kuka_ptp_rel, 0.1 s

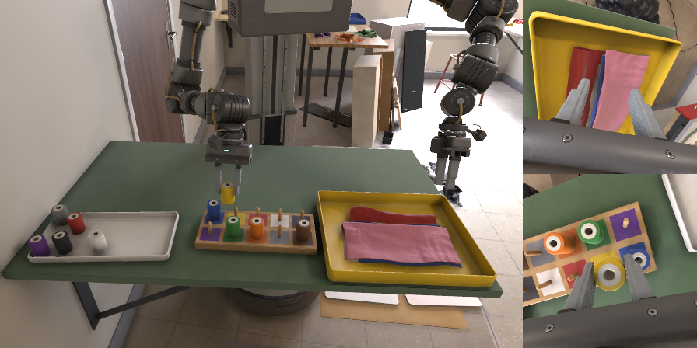R joints -1 17 -15 115 10 -93 34, 453 -303 125, 34 -16 -93, -42 -91 0, 35. L joints 71 40 -104 89 -37 -21 18, 598 252 138, 39 -20 -90, 84 -31 44, 50. Torso joints 945. Base. Camera 1175 -445 664, -79 26 -55, 30 95 1

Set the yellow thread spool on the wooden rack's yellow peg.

R: PTP_REL {A1 0.31, A2 0.20, A3 -1.16, A4 -0.52, A5 -0.11, A6 0.41, A7 0.91}
R: GRIP(32.8)
L: PTP_REL {A1 0.00, A2 0.04, A3 0.00, A4 0.06, A5 0.01, A6 -0.03, A7 0.01}
